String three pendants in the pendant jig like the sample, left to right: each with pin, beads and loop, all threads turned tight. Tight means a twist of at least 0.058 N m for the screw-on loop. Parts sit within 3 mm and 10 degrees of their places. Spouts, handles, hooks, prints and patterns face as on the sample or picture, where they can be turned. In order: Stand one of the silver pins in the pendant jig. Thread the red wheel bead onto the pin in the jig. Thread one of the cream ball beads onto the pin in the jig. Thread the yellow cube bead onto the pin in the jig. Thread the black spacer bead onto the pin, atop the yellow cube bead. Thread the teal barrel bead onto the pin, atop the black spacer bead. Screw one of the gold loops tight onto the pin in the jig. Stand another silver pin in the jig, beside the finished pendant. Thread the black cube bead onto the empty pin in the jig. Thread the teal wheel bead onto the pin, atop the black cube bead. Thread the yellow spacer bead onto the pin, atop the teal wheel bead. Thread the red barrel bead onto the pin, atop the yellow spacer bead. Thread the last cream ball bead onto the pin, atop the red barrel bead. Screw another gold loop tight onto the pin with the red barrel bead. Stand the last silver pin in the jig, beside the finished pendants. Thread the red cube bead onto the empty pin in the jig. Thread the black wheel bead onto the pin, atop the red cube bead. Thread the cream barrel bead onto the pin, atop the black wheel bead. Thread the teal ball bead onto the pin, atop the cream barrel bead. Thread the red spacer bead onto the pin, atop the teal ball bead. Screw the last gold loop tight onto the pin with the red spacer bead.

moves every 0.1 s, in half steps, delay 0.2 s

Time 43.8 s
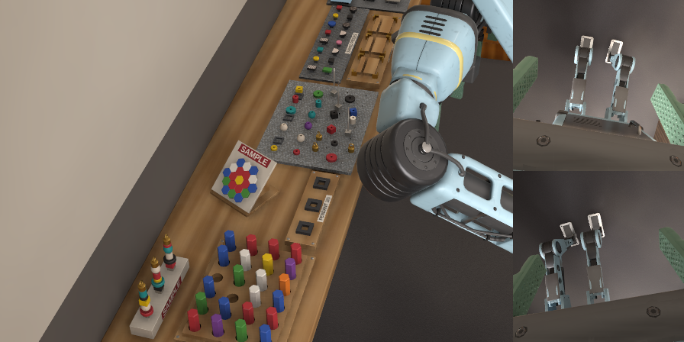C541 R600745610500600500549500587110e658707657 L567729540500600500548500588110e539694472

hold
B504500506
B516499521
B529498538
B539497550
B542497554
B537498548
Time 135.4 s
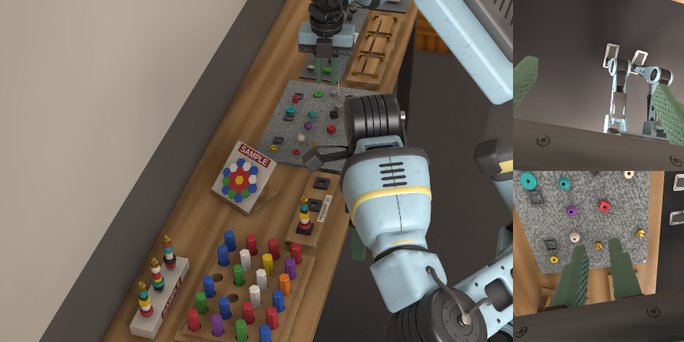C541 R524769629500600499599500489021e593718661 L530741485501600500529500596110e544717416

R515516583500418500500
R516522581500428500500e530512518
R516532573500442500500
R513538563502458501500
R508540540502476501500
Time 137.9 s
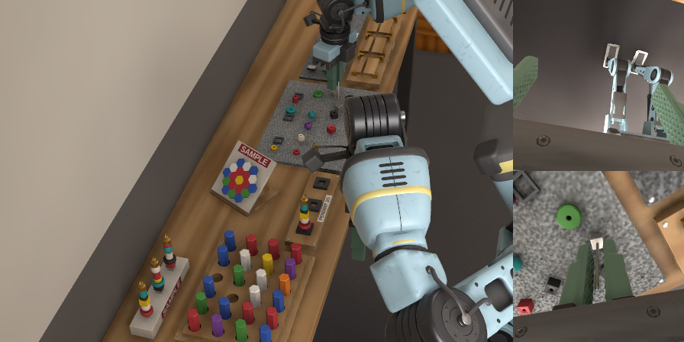C541 R531797662500600500562500579004e606734671 L530741485501600500529500596110e544717416

hold
hold
R500486500
R500468500
R501442498e502472501
R500422494500498500500e503462497
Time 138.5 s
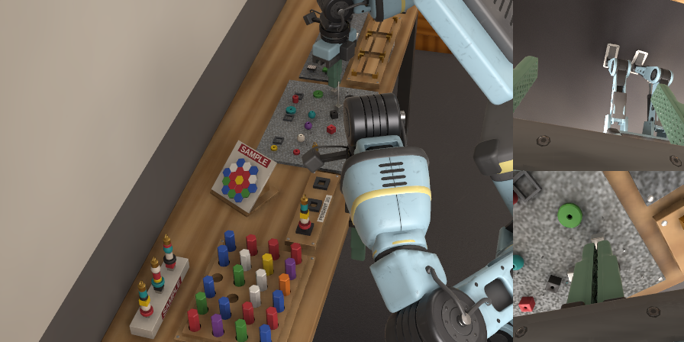C541 R531795662500600500562500579002e606734671 L530741485501600500529500596110e544717416

R494420473500494500500
R491432449500492500500
R487454424501490498500
R482474406500490500500
R481494397500488500500
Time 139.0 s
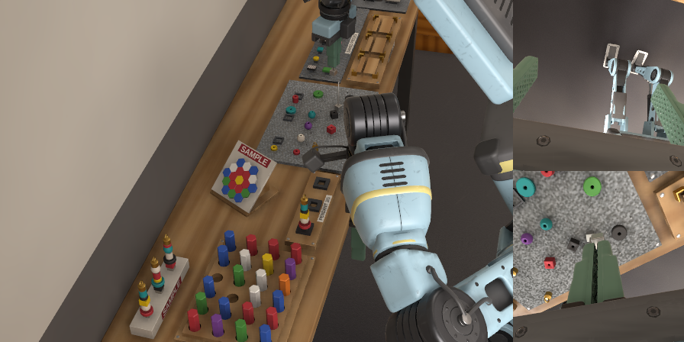C541 R529777654500600500558500581002e605726669 L530741485501600500529500596110e544717416

R481504395500488500500e451488469
R481510397500490500500
R481510397498490499500
R479508396498488499500
R481510395500488500500
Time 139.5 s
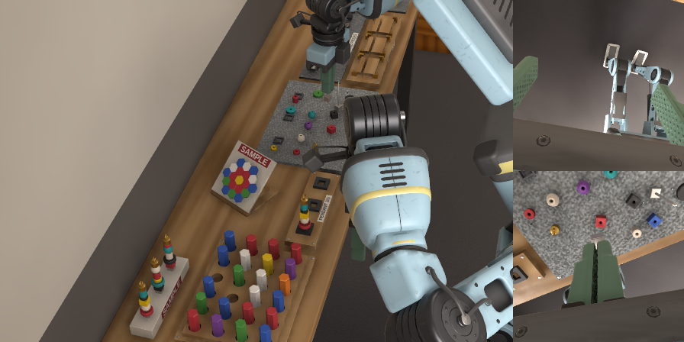C541 R524776625500600501549500587002e592722662 L530741485501600500529500596110e544717416

R481510395500488500500e447494449
R481510397499488502500
R480510395499490502500
R481512395498490499500
R481516397498488499500
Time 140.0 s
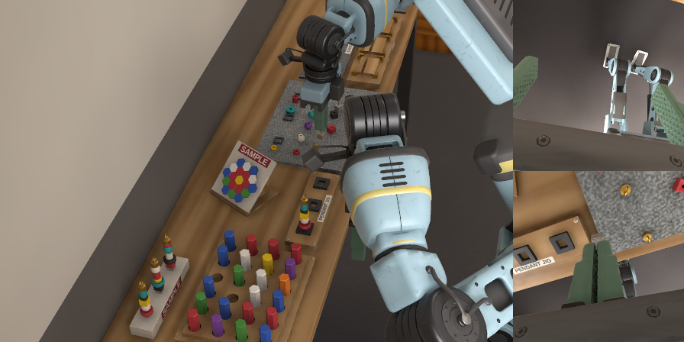C541 R518779597500600500539500592002e577722648 L530741485501600500529500596110e544717416

R482524400500490500500
R484536413500492500500e463512433
R487546431499494502500
R492544460499496502500
R497534482
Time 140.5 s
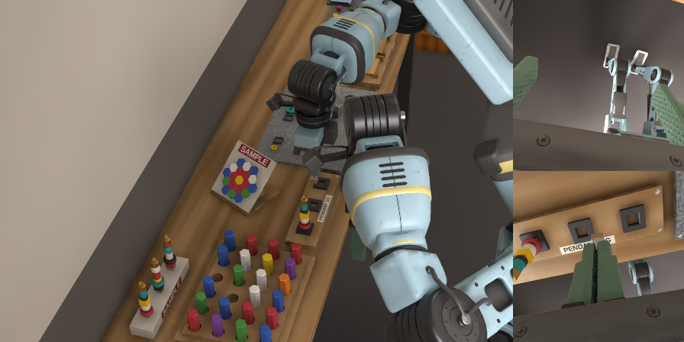C541 R513786570501600500530500595002e564725629 L530741485501600500529500596110e544717416

R499518497
R500506500
hold
hold
R502508501
R503514499
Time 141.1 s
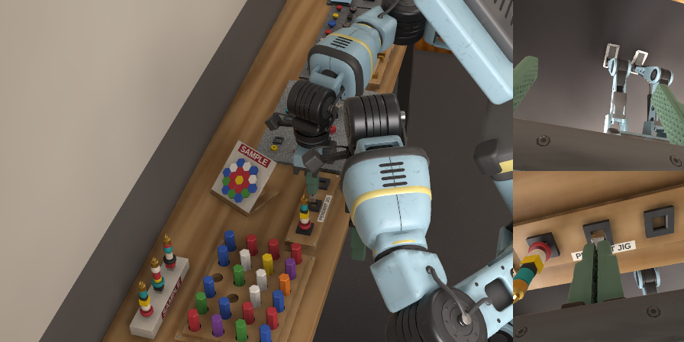C541 R512792566500600500529500596002e561728624 L530741485501600500529500596110e544717416

R502516501
R500512500
R500512500
R500510500
hold
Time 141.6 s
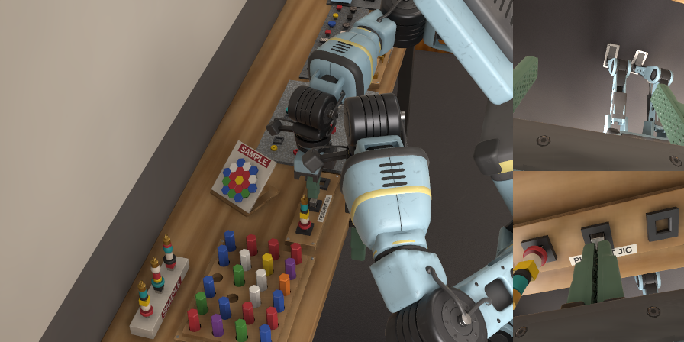C541 R513795566500600500529500596002e561730624 L530741485501600500529500596110e544717416

hold
R500502500500500500512
hold
hold
hold
R500496500
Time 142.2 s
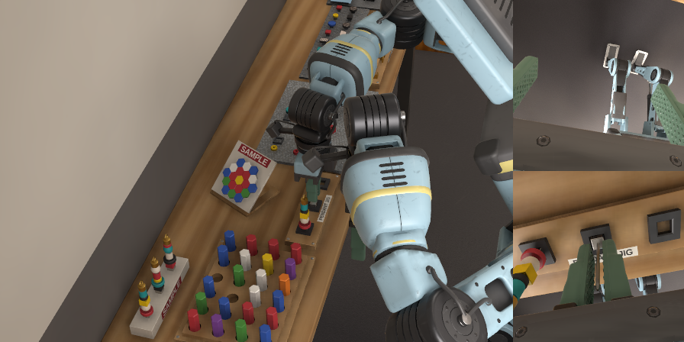C541 R513796566500600500529500596014e561731624 L530741485501600500529500596110e544717416

R500484500
R500468500
R500442500
R501422504500500500510
R505426518500504500500
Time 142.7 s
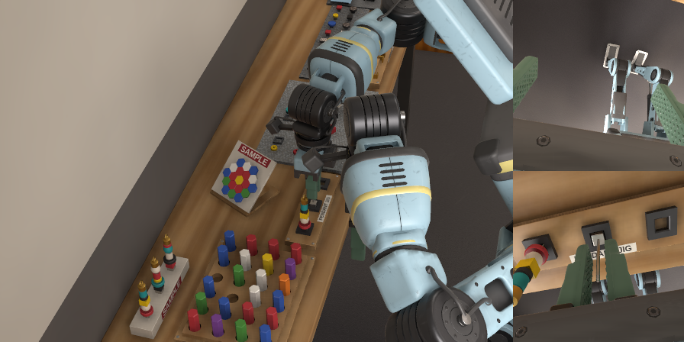C541 R513793566500600500529500596014e561729625 L530741485501600500529500596110e544717416

R509446539500510500500
R513468569500524500500e530476552
R520490595501536498500e544486573
R522506606501542498500e550498579
R524518609500542500500e551506575
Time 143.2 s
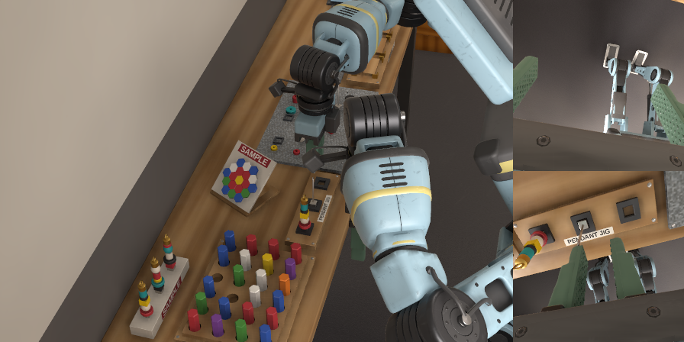C541 R515777575499600500538500592024e566720632 L530741485501600500529499596110e544717416

R522522608500544500500
R522526608501546498500
R522528606501544498500
R522528606500544500500
R523530604500544500500
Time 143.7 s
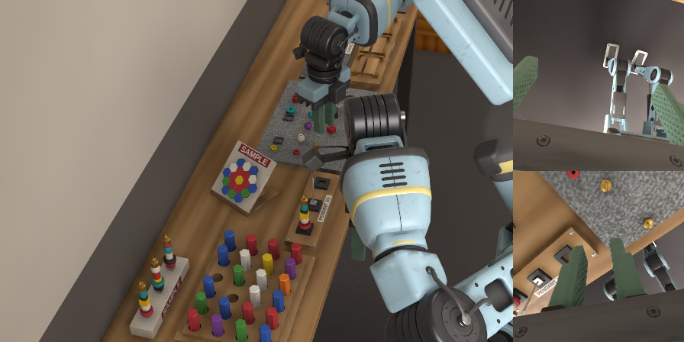C541 R521781605500600500572500569024e581722652 L530741485501600500529499596110e544717416

R522534602502544501500e552514540
R520540595502538501500e548514534
R517542585500532500500e541518528
R511538556500520500500
R506530527501510498500
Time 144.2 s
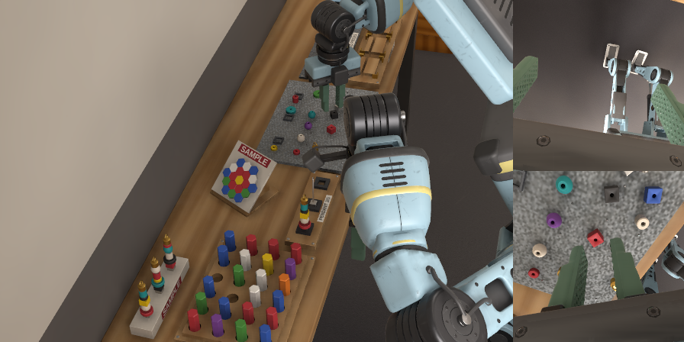C541 R527790633500600500594500534024e596727665 L530741485501600500529500596110e544717416

R501514509
hold
hold
R500514500
R498528499500498500500
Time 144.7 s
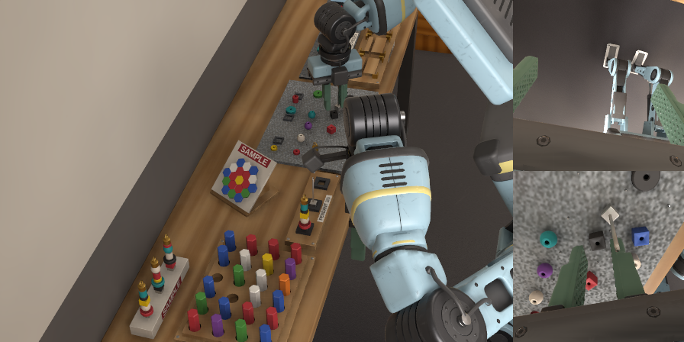C541 R529797641500600500597500524024e600730668 L530741485501600500529500596110e544717416

R498528499
R500520500
R501510498
hold
R500500500
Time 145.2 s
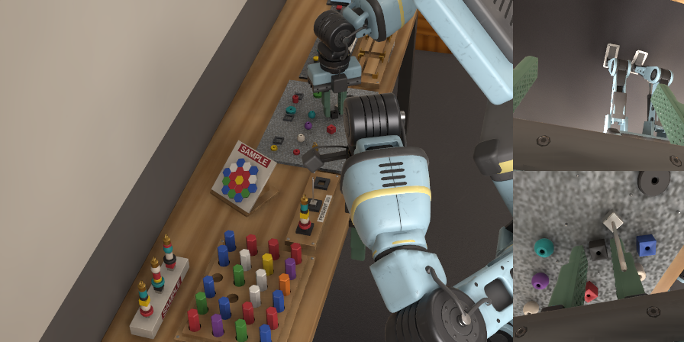C541 R529802641500600500597500525024e599733667 L530741485501600500529500596110e544717416

R500500500500500500486
hold
R500500500
hold
R500500500500500500495
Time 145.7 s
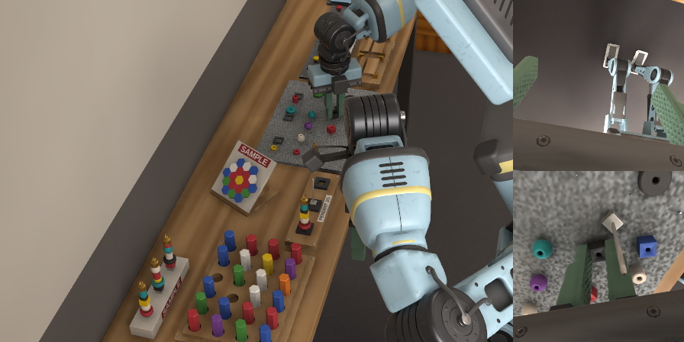C541 R529803641500600500597500525015e599733667 L530741485501600500529500596110e544717416

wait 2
R500486500
R499470496
R494450473500492500500
R489438448500482500500
R484440427500472500500e466466474
R480450412500462500500
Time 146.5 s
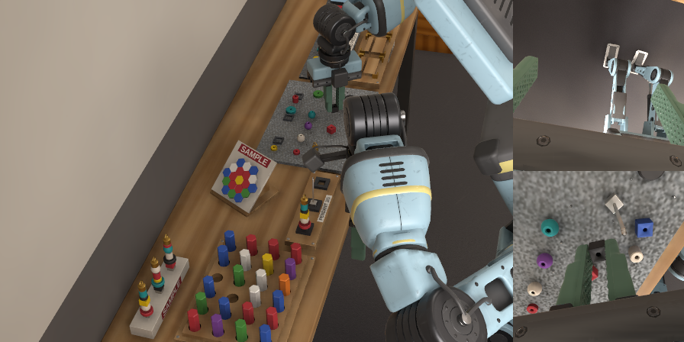C541 R528794637500600500596500529015e598731667 L530741485501600500529500596110e544717416

R480460401500456500500
R478466398500456500500
R478470398500456500500
R478474398500456500500e446482445
R477474396498456499500e446482438
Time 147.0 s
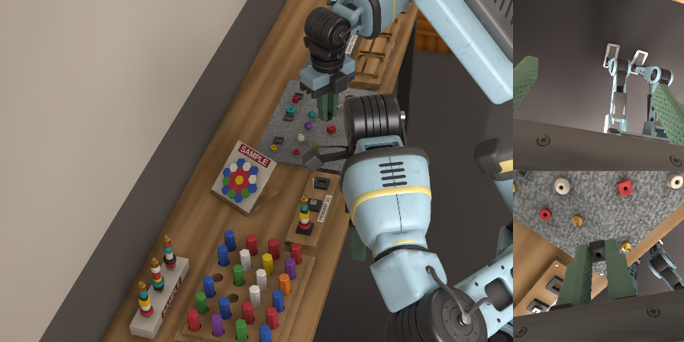C541 R523782612500600500578500562015e586724657 L530741485501600500529500596110e544717416

R477476396498456499500e446486432
R479478396499454502500
R479480396499456502500
R479488403500462500500
R482500414500470500500
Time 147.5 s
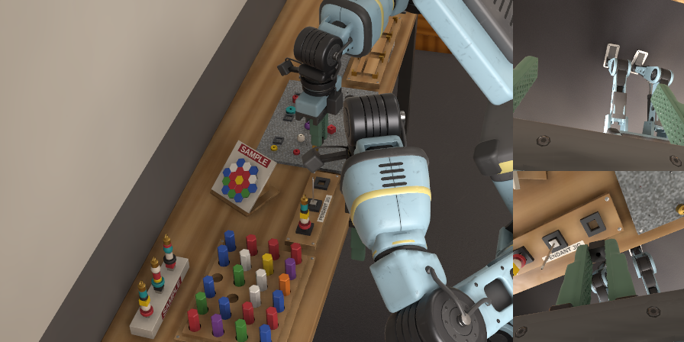C541 R516775583500600500544500590015e571720639 L530741485501600500529500596110e544717416

R488512441499480502500
R493518470
R497512489498498499500
hold
hold
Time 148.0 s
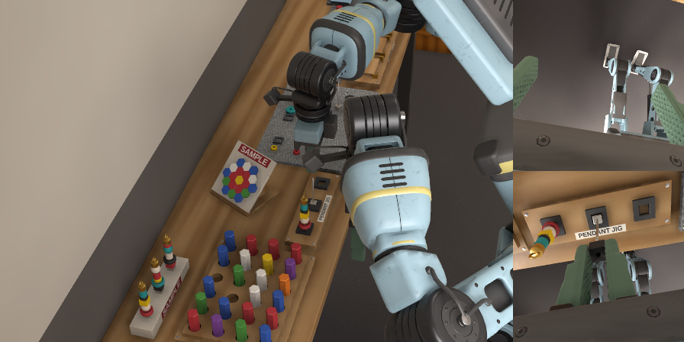C541 R513777567500600500526500597015e563721624 L530741485501600500529500596110e544717416

hold
R499510502
R499520502
R500524500
R500520500
R500520500
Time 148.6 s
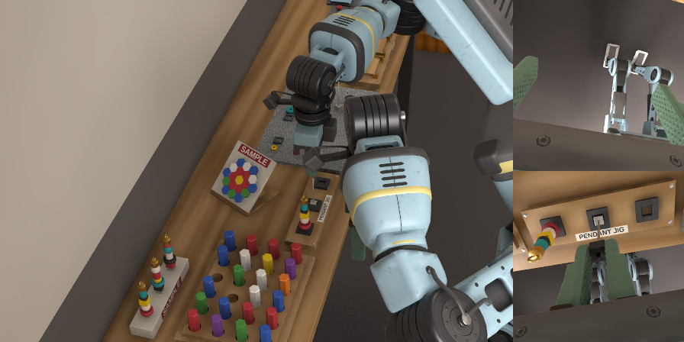C541 R512779567500600500526500597015e562723624 L530741485501600500529500596110e544717416

R500524500e499506502
R500536500e498510499
R501548498
R501554498
R500550500
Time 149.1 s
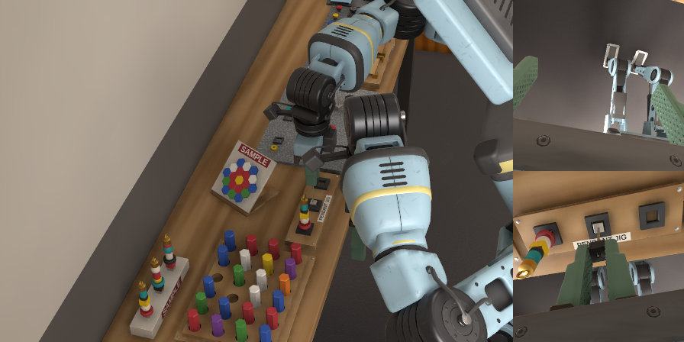C541 R512786567500600500526500597015e562726624 L530741485501600500529500596110e544717416

R502538501
R500522500
R500510500
hold
hold
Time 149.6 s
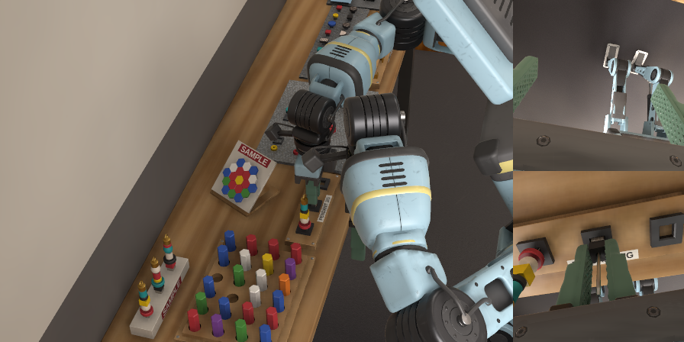C541 R513798566500600500526500597015e561732624 L530741485501600500529500596110e544717416

R500500500500500500510
R500500500500500500508
hold
hold
R500498500
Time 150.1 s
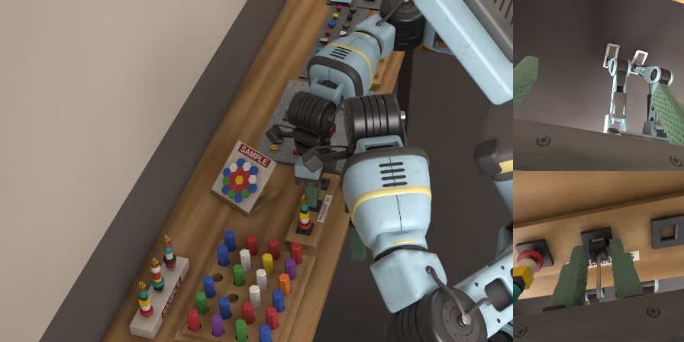C541 R513798566500600500526500597023e561732624 L530741485501600500529500596110e544717416

R500486500
R500468500
R500444500
R499426502
R499430508
R498448520500504500511
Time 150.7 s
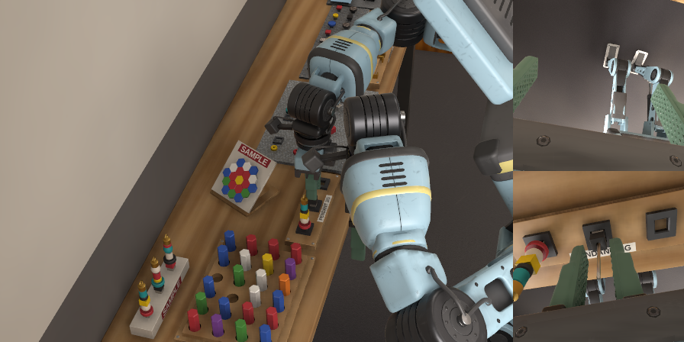C541 R513791566500600500526500597023e561729624 L530741485501600500529500596110e544717416

R495468549500518500500
R491480581500530500500e523486545
R489494599500544500500e529490554
R488502608500554500500
R488510610500558500500
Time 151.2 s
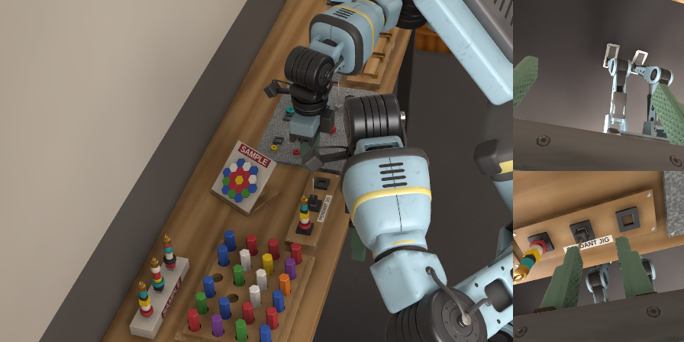C541 R512778577500600500537500593034e565722631 L530741485501600500529500596110e544717416

R488514610500558500500
R488514608501558498500
R488516608503558499500
R488518608502558501500
R488518608500558500500e525504527
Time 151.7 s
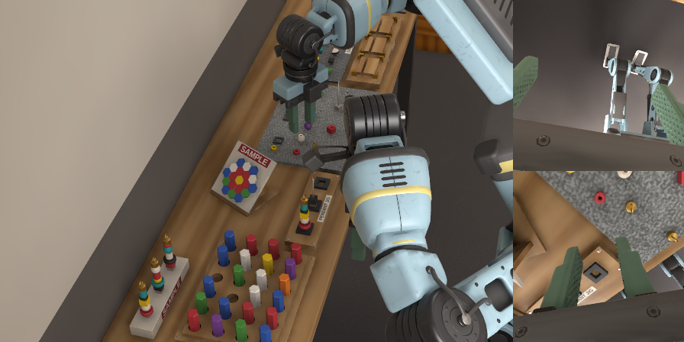C541 R509781607500600499580500560034e574724645 L530741485501600500529500596110e544717416

R488522608500558500500
R488528603502556501500
R489542591502548501500
R492550577500540500500
R495546547500524500500
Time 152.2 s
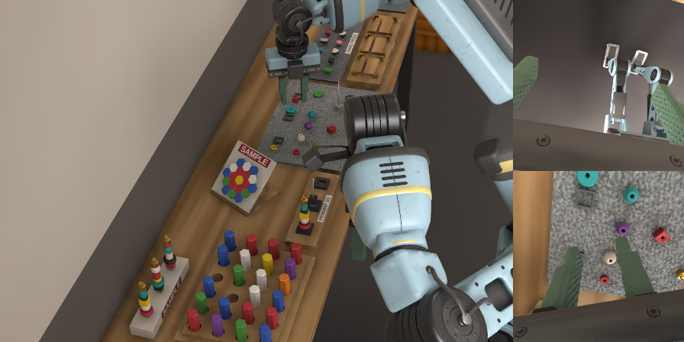C541 R506787636500600500600500509034e580727652 L530741485501600500529500596110e544717416

R498532520502510501500
R498516506502504501500
R500504500
hold
hold
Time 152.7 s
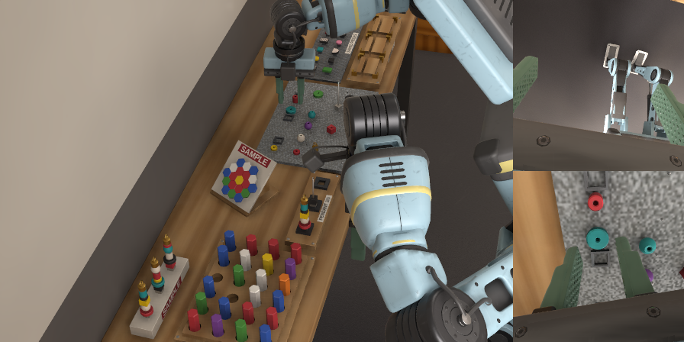C541 R504797648500600500599500488034e580732653 L530741485501600500529500596110e544717416

R499508502
R499516502
R500526500
R500530500
R500524500
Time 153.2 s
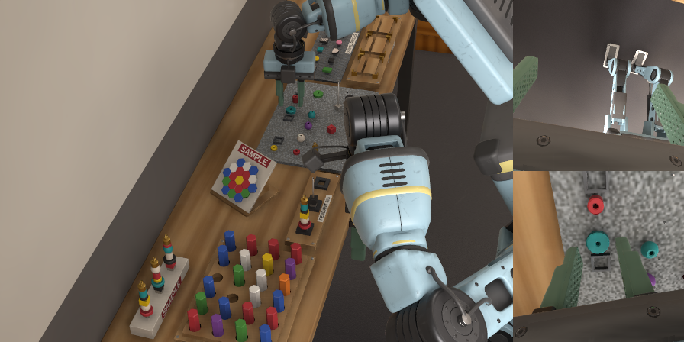C541 R504799648500600500599500488034e580733653 L530741485501600500529500596110e544717416

R500514500
hold
hold
R500500500499500502485
hold
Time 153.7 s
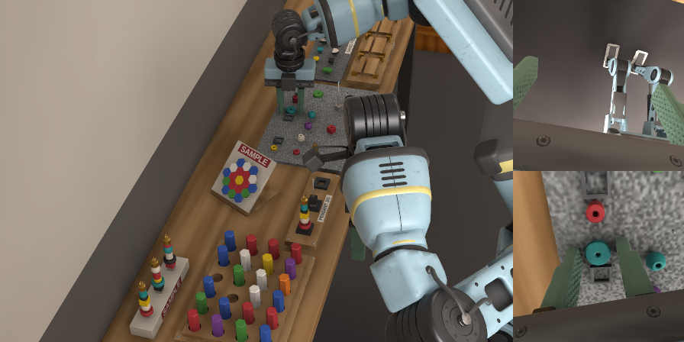C541 R504804648500600501599500488034e579736653 L530741485501600500529500596110e544717416

hold
hold
hold
hold
hold
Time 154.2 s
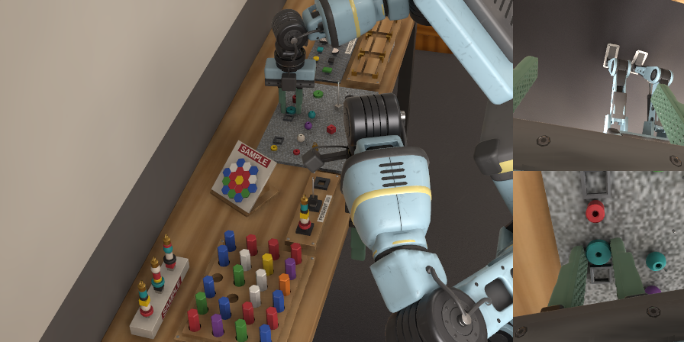C541 R504804648499600500599501488024e580736653 L530741485501600500529500596110e544717416

hold
R500488500
R499472496500498500500
R501454477500492500500
R504442455501484498500
R507442433501470498500
R508452416498458499500
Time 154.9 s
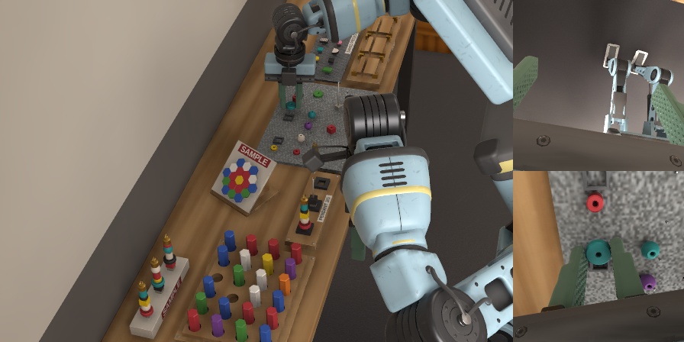C541 R505798646499600500600501491024e580733654 L530741485501600500529500596110e544717416

R507462408498452499500e488472484
R508466404500448500500
R509472402500448500500
R509476402500448500500
R509476400500446500500
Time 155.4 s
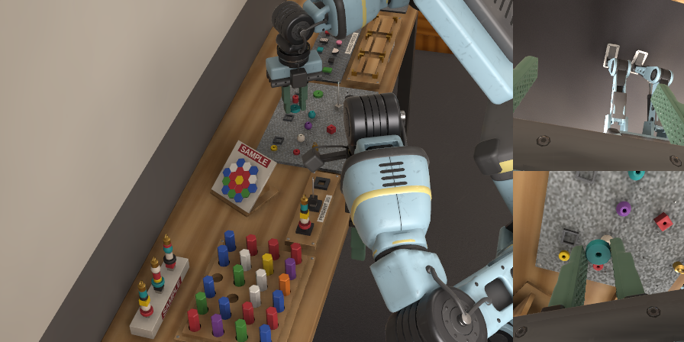C541 R506785623500600500596500530024e578725650 L530741485501600500529500596110e544717416

R509476402500448500500
R509478400498448499500
R509480400498448499500e471486453
R509482402500448500500e471482446
R509484402500450500500e472488445
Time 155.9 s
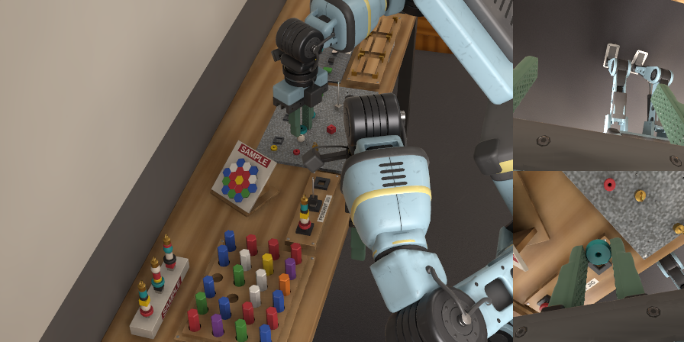C541 R509779596500600500569500572024e571722640 L530741485501600500529500596110e544717416

R509494408500456500500
R506502422500468500500
R507514447500480500500
R503516472
R501512490498498499500
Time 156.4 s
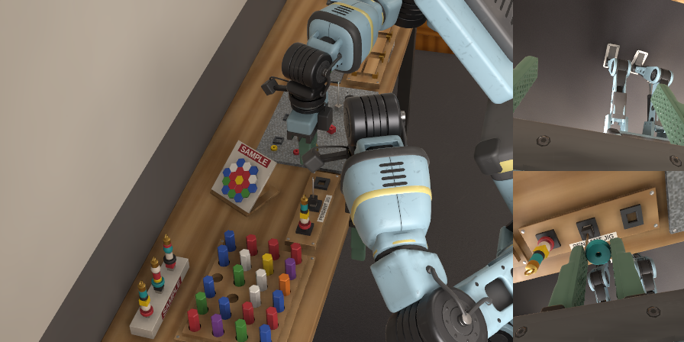C541 R511776570500600500533500594024e563720626 L530741485501600500529500596110e544717416

hold
hold
hold
R504510499
R509522499
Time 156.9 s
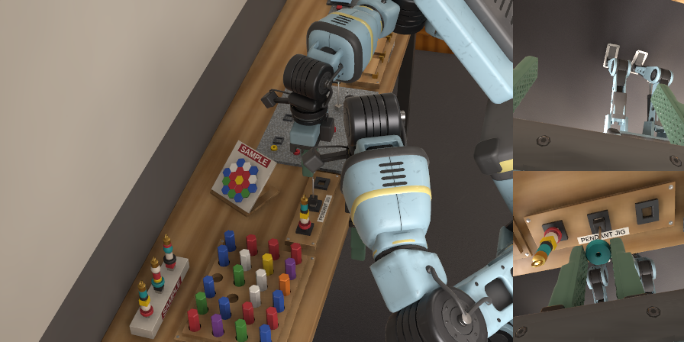C541 R511778567500600500529500596024e562722624 L530741485501600500529500596110e544717416

R509524499
R502520501
R500524500
R500532500
R500544500
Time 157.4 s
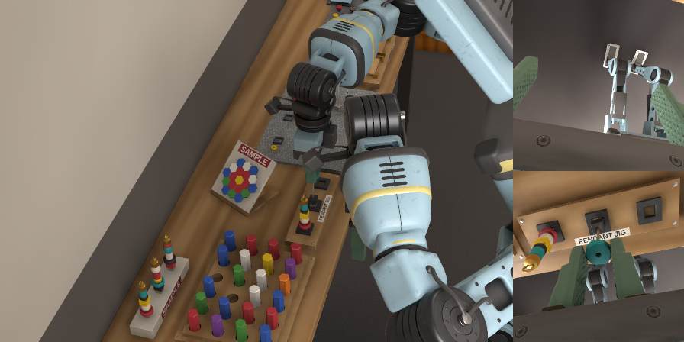C541 R513783567500600500529500596024e562724624 L530741485501600500529500596110e544717416

R500552500
R500542500
R500528500
R500514500
hold
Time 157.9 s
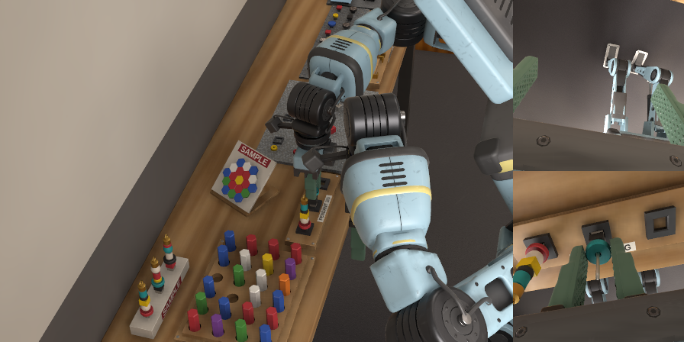C541 R513794567500600500529500596024e561730625 L530741485501600500529500596110e544717416

hold
hold
R500498500500500500510
R500498500500500500507
R500500500
hold
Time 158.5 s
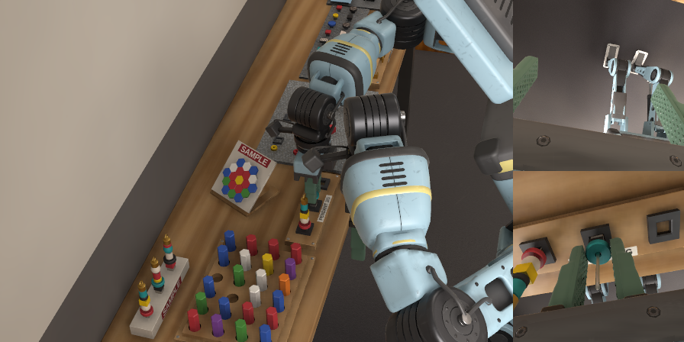C541 R513796567500600500529500596028e561731625 L530741485501600500529500596110e544717416

R500494500
R500482500
R500462500
R500440500
R499432504500502500500
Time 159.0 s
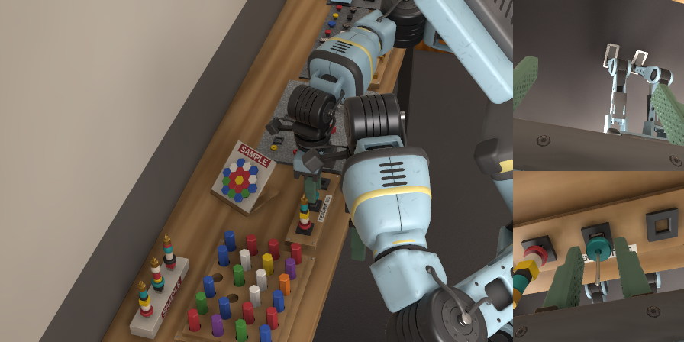C541 R513794567500600500529500596031e561730625 L530741485501600500529500596110e544717416

R496444511500506500500e508464502
R488462532500520500493
R476480560500540500500
R468498580500556500500
R463508589500566500500
